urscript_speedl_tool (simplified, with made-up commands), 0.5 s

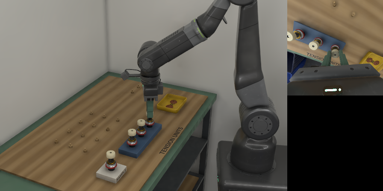R 24 690 1218, 0 100 0, -6 0 100, 25. Camera 780, 0 46 89, 100 0 0

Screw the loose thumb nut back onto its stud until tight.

speedl(in_tool([0.000, 0.000, 0.001, 0.00, 0.00, -1.50]), a=5)
rq_move(162)
